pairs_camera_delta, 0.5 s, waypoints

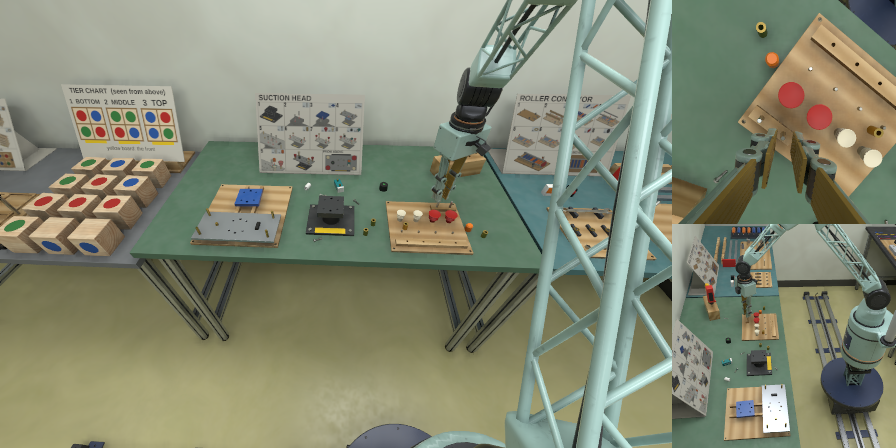R 355 -103 931, 0 70 72, -89 32 -32, 22. Camera 674, 0 -69 -72

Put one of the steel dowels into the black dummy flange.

position x=+1 y=+21 z=+24 rotation rx=+0.0 ry=-0.4 rz=-0.3
